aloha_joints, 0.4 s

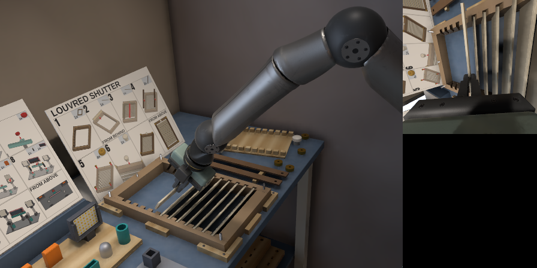R joints -33 41 -19 98 -17 12 128, 682 157 877, 57 -7 -82, -82 1 -57, 5. Torso joints 474. Base. Camera 118 818 1459, 52 -72 -45, -83 -55 -8
[-0.570, 0.707, -0.336, 1.707, -0.291, 0.214, 2.240, 0.04, 0.474, 0.000, 0.000, 0.000]

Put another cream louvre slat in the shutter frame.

[-0.567, 0.729, -0.333, 1.686, -0.283, 0.215, 2.237, 0.00, 0.473, 0.000, 0.000, 0.000]
